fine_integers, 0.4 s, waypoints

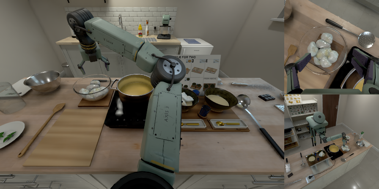R 774 259 186, 30 17 -94, 48 -88 0, 112. Base. Head 0 40. Camera 241 0 457, 76 0 -64, 0 -100 0
77354,25857,18630,-29170,-7455,-5141,11207,0,0,0,-12,6998

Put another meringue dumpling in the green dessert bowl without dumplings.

74775,30564,17816,-29173,-7459,-5141,11209,-3,-5,0,-10,6997
